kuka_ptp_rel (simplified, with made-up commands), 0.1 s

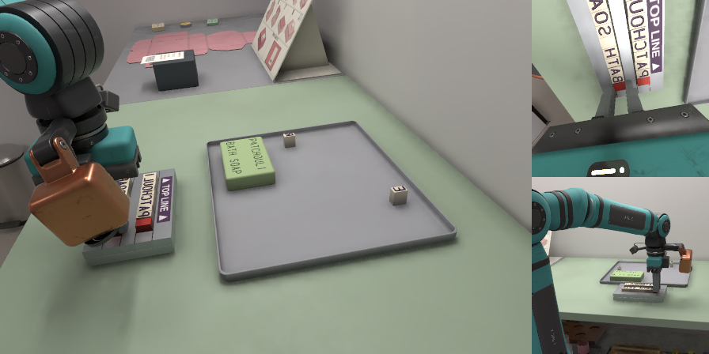R joints 10 -12 118 0 74 66, 516 -79 46, 0 0 -100, 97 24 0, 19. Camera 769 -464 349, -10 85 -52, 99 7 -8

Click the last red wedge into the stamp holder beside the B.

PTP_REL {A1 -0.02, A2 0.10, A3 0.27, A4 0.00, A5 -0.37, A6 0.02}
GRIP(0.0)
